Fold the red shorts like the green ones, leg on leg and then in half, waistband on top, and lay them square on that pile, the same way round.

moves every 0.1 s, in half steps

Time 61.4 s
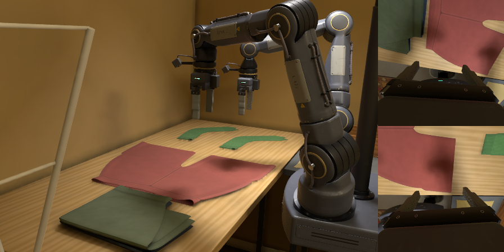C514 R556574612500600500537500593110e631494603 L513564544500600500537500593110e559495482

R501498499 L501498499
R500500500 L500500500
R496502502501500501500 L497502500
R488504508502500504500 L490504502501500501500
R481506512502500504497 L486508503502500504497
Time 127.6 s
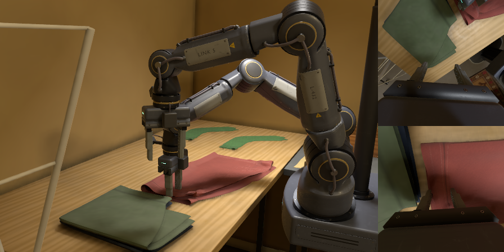C514 R492626539503600504545495589047e551536575 L488580484501600500595499530069e558499458

hold
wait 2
R501500501
R501502501
R501504501
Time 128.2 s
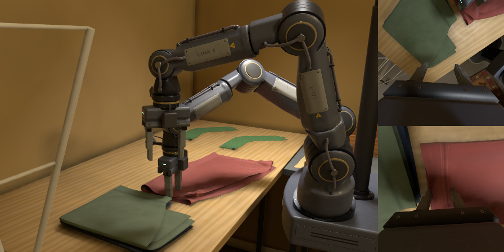C514 R492627539503600504545495589047e551537575 L488580484501600500595499530069e558499458

R503504500
hold
R503502500
R501504501
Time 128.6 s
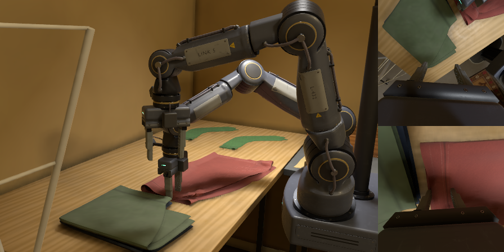C514 R492628539503600504545495589047e551537575 L488580484501600500595499530069e558499458

R501504501
R503504503
R504506501
hold
R501498501
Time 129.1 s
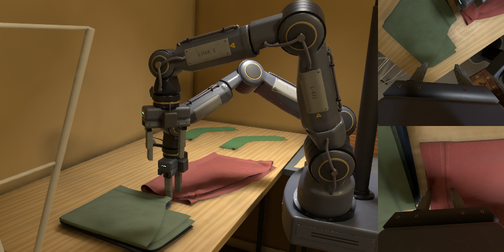C514 R492628539503600504545495589047e551537575 L488580484501600500595499530069e558499458

hold
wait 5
R504502501
hold
R503504503
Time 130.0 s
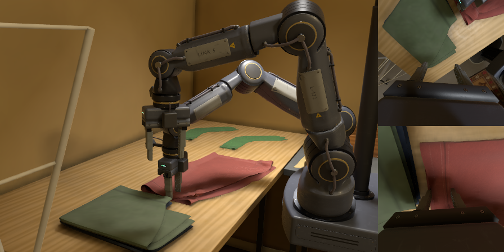C514 R492628539503600504545495589047e551537575 L488580484501600500595499530069e558499458

hold
hold
R504506501
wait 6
R503506503501500499494
R504506504
R506506505501500499490
R506506508
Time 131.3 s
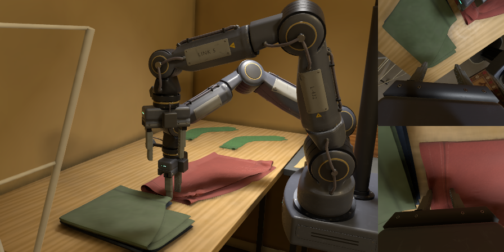C514 R492628539503600504546495589038e551537575 L488580484501600500595499530069e558499458

R508506510500500500490
R508506510500500500490
R508506510501500499494
R506504508
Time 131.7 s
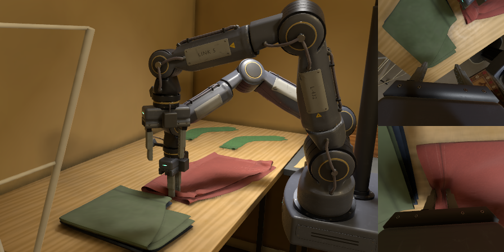C514 R492628540503600504545495589024e551536576 L488580484501600500595499530069e558499458

R506506508500500500492
R506506508
R506506508500500500492
R506506508
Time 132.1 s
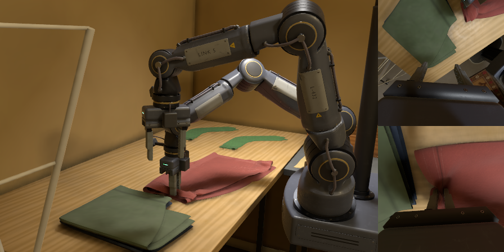C514 R493628541502600504545495589014e551536577 L488580484501600500595499530069e558499458

R507506507501500499493
R506506508501500499494
R506506508500500500495
R506506508500500500495
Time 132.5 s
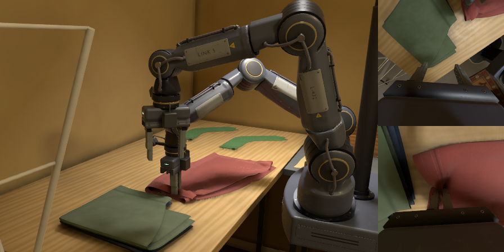C514 R493628542503600505545495589009e552535577 L488580484501600500595499530069e558499458

R506506508
hold
hold
hold
R504504504
hold
R504506504
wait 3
R504500504
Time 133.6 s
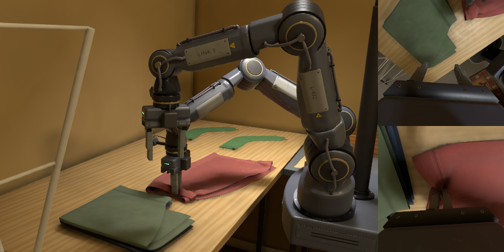C514 R494628543503600505545495589008e552535578 L488580484501600500595499530069e558499458

R506492505
R506486505
R506478505
R505474507499500501500
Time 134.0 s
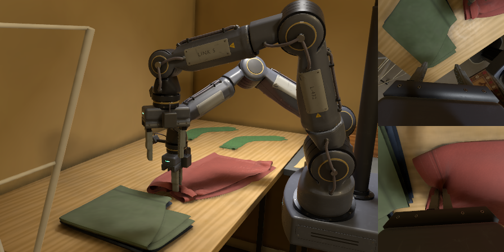C514 R494625544503600505545494589008e553533578 L488580484501600500595499530069e558499458

R506472508
R506470511496502502500
R508466512
R508464515
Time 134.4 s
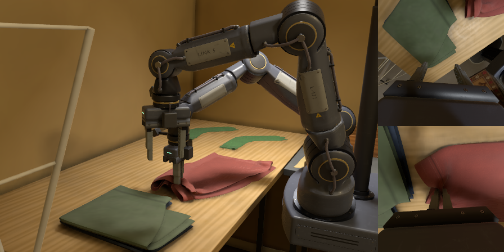C514 R495619546502600503546497589008e555529581 L488580484501600500595499530069e558499458

R511462515497500503500
R514458521
R517454526496500502500
R519452533494500500500
